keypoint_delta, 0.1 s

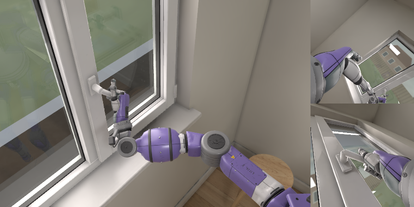R -196 689 790, -77 -28 57, 60 -62 51, 0, tips 64 97 78, 23 41 58, 5 43 53, -12 42 52. L 131 528 58, -40 3 92, 92 2 40, 96, tips 15 12 123, 21 -106 124, 4 -106 125, -13 -107 122. Camera 2055, -1 70 72, 100 2 0

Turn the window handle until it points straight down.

R473519472510490511513496513t501499502i500501498m500502500r500500497 L500501502499499499499500499
